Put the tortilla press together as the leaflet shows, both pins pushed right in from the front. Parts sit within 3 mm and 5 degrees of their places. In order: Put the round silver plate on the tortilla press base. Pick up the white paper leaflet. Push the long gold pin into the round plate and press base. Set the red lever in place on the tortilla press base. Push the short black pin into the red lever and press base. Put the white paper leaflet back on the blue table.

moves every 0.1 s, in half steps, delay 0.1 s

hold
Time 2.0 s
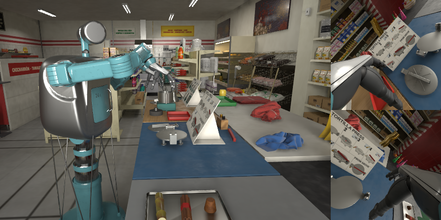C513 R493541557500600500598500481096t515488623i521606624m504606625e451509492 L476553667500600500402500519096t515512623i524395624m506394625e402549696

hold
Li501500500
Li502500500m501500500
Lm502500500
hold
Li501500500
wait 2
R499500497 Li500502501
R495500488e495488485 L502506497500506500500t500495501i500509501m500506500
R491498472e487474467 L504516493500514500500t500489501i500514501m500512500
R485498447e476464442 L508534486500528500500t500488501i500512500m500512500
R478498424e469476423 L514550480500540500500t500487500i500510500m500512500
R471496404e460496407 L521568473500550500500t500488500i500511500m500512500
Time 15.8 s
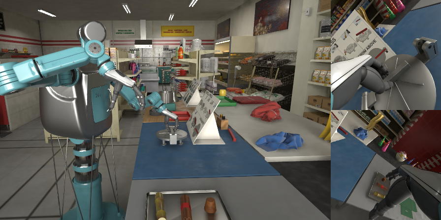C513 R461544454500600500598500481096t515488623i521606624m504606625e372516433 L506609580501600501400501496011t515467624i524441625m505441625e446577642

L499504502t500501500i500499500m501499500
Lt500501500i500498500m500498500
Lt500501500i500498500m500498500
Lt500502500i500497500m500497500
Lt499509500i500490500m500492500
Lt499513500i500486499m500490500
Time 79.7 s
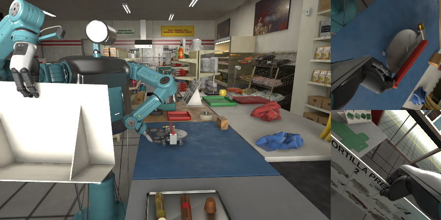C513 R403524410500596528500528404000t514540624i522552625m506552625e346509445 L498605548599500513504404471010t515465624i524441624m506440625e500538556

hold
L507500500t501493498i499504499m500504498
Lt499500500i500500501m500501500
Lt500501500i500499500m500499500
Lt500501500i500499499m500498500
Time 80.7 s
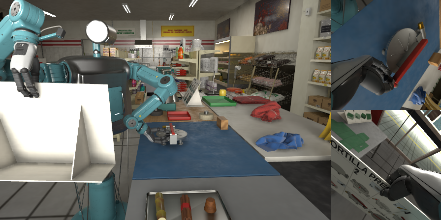C513 R403524410500596528500528404000t514540624i522551625m506552625e346509445 L499605547599500513503404472023t515472624i525434625m506434624e500538557

Lt500502500
L498500499m501495501
L489498498
L478492498m500498501
L465482500m499503500
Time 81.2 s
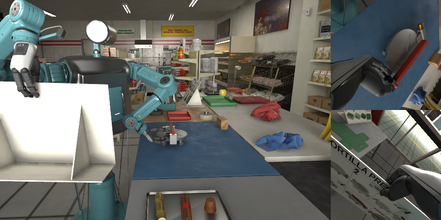C513 R403524410500596528500528404000t514540624i522551625m506552625e346509445 L498604547599499513503404471032t515475624i524431625m507426625e500538556

L461464500m499505500
L463440499e493468484
L475420499e495440481
L487412499e500422484
L496418500e500420488
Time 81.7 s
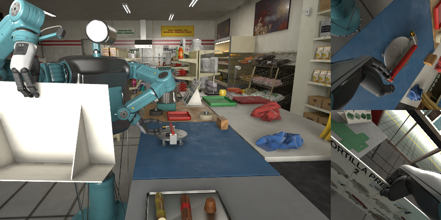C513 R403524410500596528500528404000t514540624i522551625m506552625e345509445 L489590547599500513504404472030t515475624i524431625m506431626e498532553

L500440500e496430491
L500464500e492452493
L500484500e494472494
Le497492498
hold
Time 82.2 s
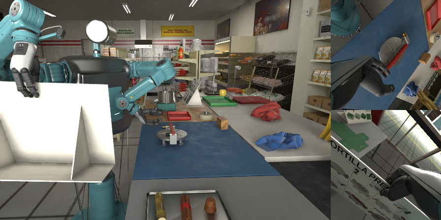C513 R403524410500596528500528404000t514540624i522551625m506552625e345509445 L489579547599500513504404472030t515475624i524431625m506431626e497516550

hold
hold
hold
B500500502
B499501508
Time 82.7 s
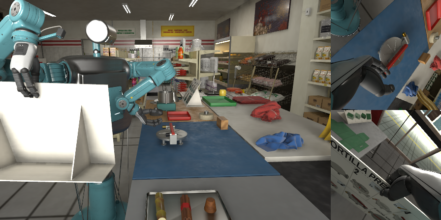C513 R403524410500596528501528404000t514540624i522551625m506552625e345509445 L489579547599499513503404471030t515475624i524431625m506431626e497516550

B499503518
B498505530
B498506541
L502500501 B497507550
B496508558
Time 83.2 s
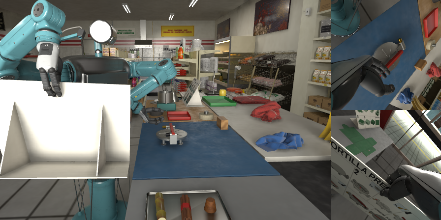C513 R421524414497596528511528405000t514540624i522551625m506552625e357509443 L492579560597499524506404472030t515475624i524431625m506431626e499516561

B496509565
B496509570
B495510574
B495510577
B495510578
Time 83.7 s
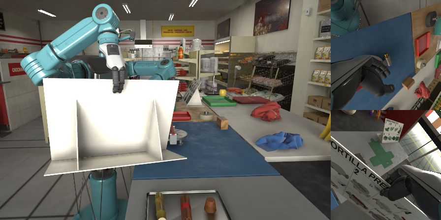C513 R463524432490596526535528411000t514540624i522551625m506552625e392509443 L493579591587499548514404475030t515475624i524431625m506431626e500516593

B495510576
B496510573
B496510570
B496509564
B496508557
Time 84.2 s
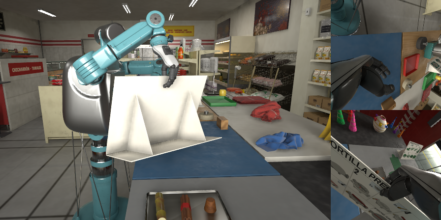C513 R501524463483596522559528424000t514540624i522551625m506552625e431509454 L485579624570500571520404479030t515475624i524431625m506431626e491516628

B497506548
B498505539
B499504529
B499503518
B499501508
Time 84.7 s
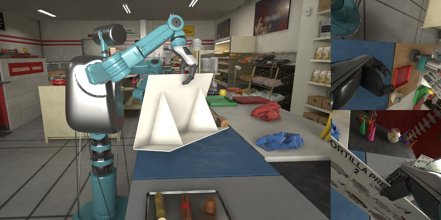C513 R517524484480596519570528434000t514540624i522551625m506552625e452509465 L477579640559500581523404483030t515475624i524431625m506431626e481516647

B500501506
B501502514
B502504527
B503506539
B503507548
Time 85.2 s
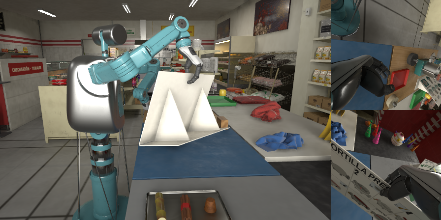C513 R524524493479596518574528439000t514540624i522552625m506551624e458509470 L474579647553499585524404484030t515475624i524431625m506431626e477516653

B503508556
B503509563
Rt506536480i496481490 B504510569
B504511573
B504512576
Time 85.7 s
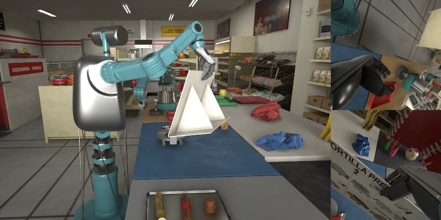C513 R544524531475596512586528458000t514540624i523551625m506552624e484509492 L459579669532499595527404490030t515475624i524431625m506431626e462516675

B504512577
B504511576
B504511574
B504510570
B503510564
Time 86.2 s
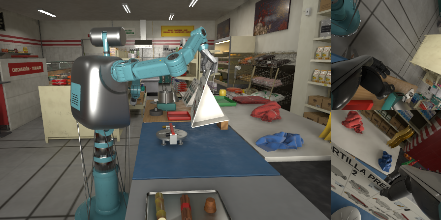C513 R556524584473596505595528485000t514540624i524551625m506552625e510509529 L435579691503499600529404499030t515475624i524431625m506431626e436516697

B503509557
B503507549
B502505539
B501504529
B501503518
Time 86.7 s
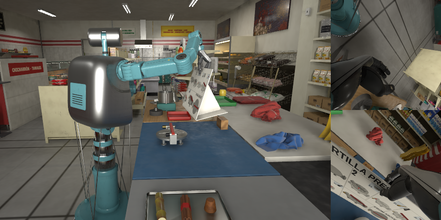C513 R555524619472596499596528503000t514540624i524551625m506552625e521509559 L416579701484500599528404504030t515475624i524431625m506431626e413516708

hold
hold
hold
Rt507536480
hold
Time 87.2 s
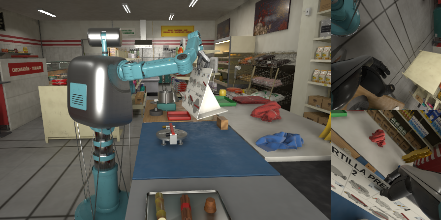C513 R554524622472596499596528505000t514540624i524551625m506552625e522509563 L414579702482499598528404505030t515475624i524431625m506431626e410516709

hold
hold
hold
R502504497500502500500
R505514491500504500500
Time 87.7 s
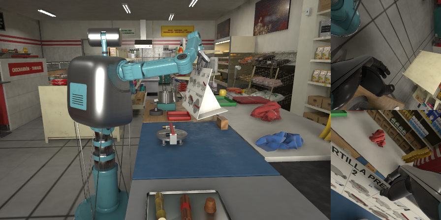C513 R554524622472596499596528505000t514540624i524551625m506552625e522509563 L413579702482499598528404505030t515475624i524431625m506431626e410516709

R509528485502508501500
R512538479503512502500
R514550476503514502500
R513558478502512501500
R509562485502510501500
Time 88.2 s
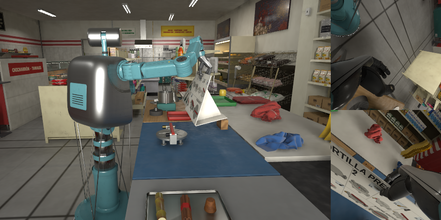C513 R557534618472596503596529496000t514540624i524551625m506552625e521512558 L413579702482500598528404505030t515475624i524431625m506431626e410516709

R505562491t508536479i494481489
R503562495500502500500
R501560498
R500554500
R500546500
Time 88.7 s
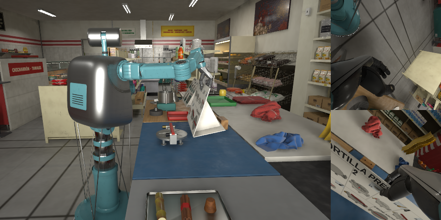C513 R558551616471596504596529493000t514540624i523551624m506552625e519517551 L413579702482499598528404505030t515475624i524431625m506431626e410516709

R500538500
R500530500
R507524500501500503500
R512520500501500505500
R518516501500500507500
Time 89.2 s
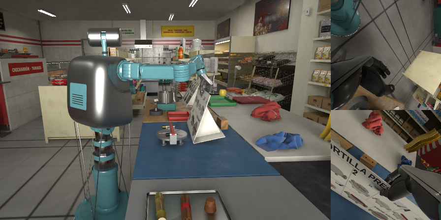C513 R559560616470595504595530493000t514540624i523551624m506552625e518519550 L413579702482499598528404505030t515475624i524431625m506431626e410516709

R523514500501500510500
R528514500499500513500
R530514501499500513500
R530514501500500512500
R526514499500500512500
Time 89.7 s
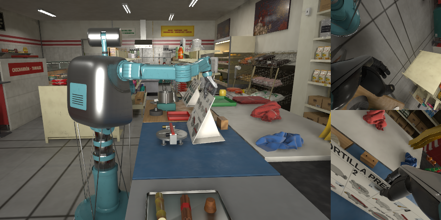C513 R565564616460592504592540493000t514540624i523551624m506552625e520520555 L413579702482499598528404505030t515475624i524431625m506431626e410516709

R526514499500500512500
R525514501498500511500
R522512502499500509500
R518508501500500507500
R513508498500500504500
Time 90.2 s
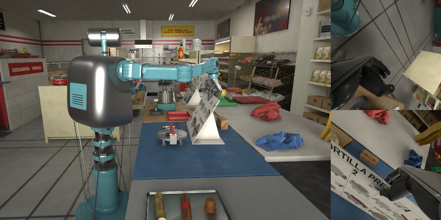C513 R571567616451587504587549493000t514540624i523550624m506552624e522521563 L413579702482499598528404505030t515475624i524431625m506431626e410516709

R510508499501500503500
Ri496483491m499483490
hold
hold
R501510498t504520492i498491496m500491495
Rt501500500i501500500m500499500
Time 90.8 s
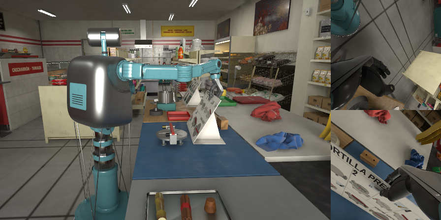C513 R572567616450586505586551494000t514539624i522550624m506551624e523521565 L413579702482499598528404505030t515475624i524431625m506431626e410516709

Rt500499500i501501500m500501500
Ri501502500m500502500
Rt500501499i500503500m500503500
R501504498t501501499i500504500m500504500
Rt501495499i500510501m500510501
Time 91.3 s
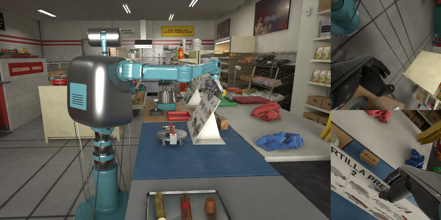C513 R572568616449586505586551494004t513533625i523552624m506553624e523521565 L413579702482499598528404505030t515475624i524431625m506431626e410516709

Rt502489499i501515501m500515501
Rt502485499i501516501m500515501
Rt501491500
Rt500497500m500505500
R502498501t500501501
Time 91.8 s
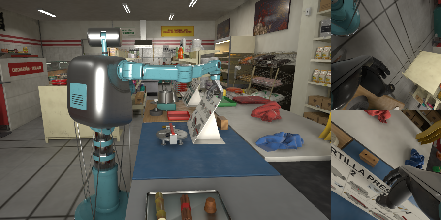C513 R573569616450586505586551494036t515520624i524571625m506571625e523521565 L413579702482499598528404505030t515475624i524431625m506431626e410516709

R504494500i500501500
R507486500
R513472501
R522462502
R527450502
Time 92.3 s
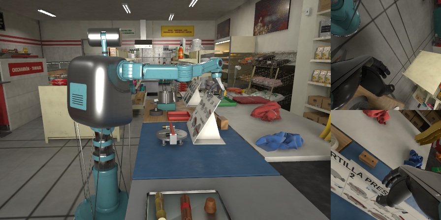C513 R575564616450586505586551494036t515521625i524572625m506572625e523520567 L413579702482499598528404505030t515475624i524431625m506431626e410516709

R525442501
R514434499
R500432500498500499500
R477434500499500495500
R452440499500500488500
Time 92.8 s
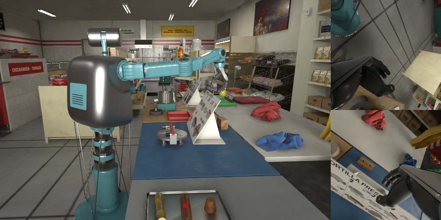C513 R578548616450587505586550493036t515521625i524572625m506572625e524514575 L413579702482499598528404505030t515475624i524431625m506431626e410516709

R429454498500500484500
R415466498501500479500
R410478498499500478500
R415482498499500478500
R433488500500500484500
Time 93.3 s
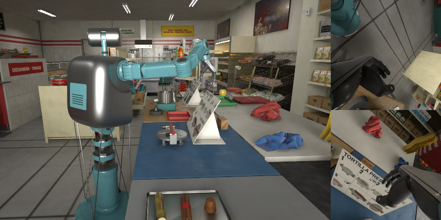C513 R559538616467594504594534493036t515521625i524572625m506572625e521514558 L413579702482499598528404505030t515475624i524431625m506431626e410516709

R453494500502500489500
R477498500
hold
hold
R500500500
